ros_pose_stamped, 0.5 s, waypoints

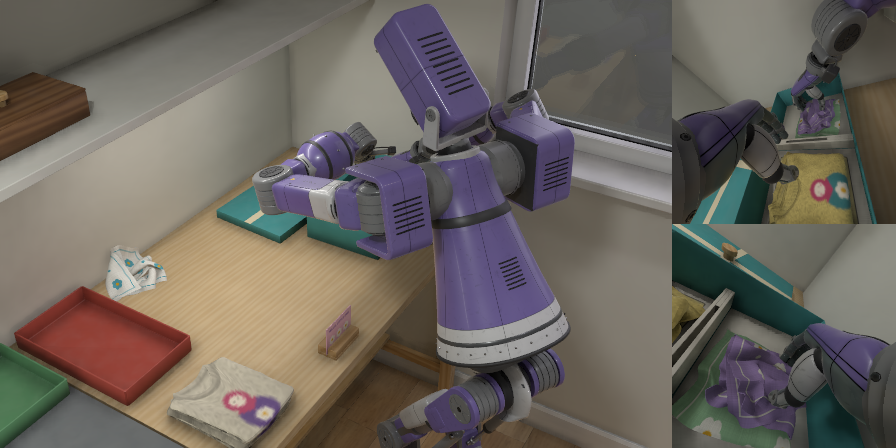R 625 -247 29, 2 0 -100, 97 25 2, 50, tips 15 14 124, 21 79 125, 4 79 125, -12 80 122. L 527 -76 148, 1 -9 -100, -84 54 -6, 46, tips 15 -16 124, 21 -77 125, 4 -77 126, -13 -78 121. Base. Camera -1077 965 1281, 72 -42 -55, -51 -86 0
right_pose: {position: {x: 0.6251, y: -0.2473, z: 0.0291}, orientation: {x: 0.613, y: 0.790, z: 0.006, w: 0.006}}
right_gripper: {position: 0.0496}
right_thumb: {thumb_x: 0.0151, thumb_y: 0.0144, thumb_z: 0.1244}
right_index: {index_x: 0.0212, index_y: 0.0787, index_z: 0.1248}
right_middle: {middle_x: 0.0040, middle_y: 0.0792, middle_z: 0.1251}
right_ring: {ring_x: -0.0124, ring_y: 0.0798, ring_z: 0.1219}
left_pose: {position: {x: 0.5265, y: -0.0757, z: 0.1483}, orientation: {x: 0.479, y: -0.877, z: 0.041, w: 0.016}}
left_gripper: {position: 0.0462}
left_thumb: {thumb_x: 0.0150, thumb_y: -0.0159, thumb_z: 0.1239}
left_index: {index_x: 0.0209, index_y: -0.0769, index_z: 0.1251}
left_middle: {middle_x: 0.0043, middle_y: -0.0773, middle_z: 0.1257}
left_ring: {ring_x: -0.0127, ring_y: -0.0776, ring_z: 0.1214}
base: {forward: 0.0000, left: 0.0000, turn_left: 0.000}

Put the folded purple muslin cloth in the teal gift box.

right_pose: {position: {x: 0.6253, y: -0.2472, z: 0.0225}, orientation: {x: 0.613, y: 0.790, z: 0.006, w: 0.006}}
right_gripper: {position: 0.0498}
right_thumb: {thumb_x: 0.0152, thumb_y: 0.0141, thumb_z: 0.1244}
right_index: {index_x: 0.0212, index_y: 0.0789, index_z: 0.1248}
right_middle: {middle_x: 0.0041, middle_y: 0.0792, middle_z: 0.1251}
right_ring: {ring_x: -0.0124, ring_y: 0.0800, ring_z: 0.1220}
left_pose: {position: {x: 0.5260, y: -0.0752, z: 0.1480}, orientation: {x: 0.479, y: -0.877, z: 0.041, w: 0.017}}
left_gripper: {position: 0.0470}
left_thumb: {thumb_x: 0.0152, thumb_y: -0.0160, thumb_z: 0.1239}
left_ring: {ring_x: -0.0127, ring_y: -0.0777, ring_z: 0.1214}
base: {forward: 0.0000, left: 0.0001, turn_left: 0.000}
